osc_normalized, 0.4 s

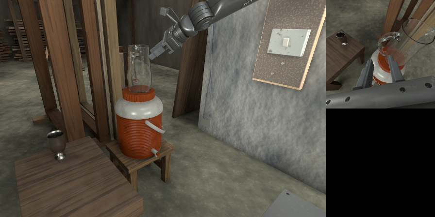R 755 43 779, 71 38 -60, 66 -66 36, 35. Camera 125 509 884, 70 -59 -40, -63 -77 2

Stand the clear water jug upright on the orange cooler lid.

done
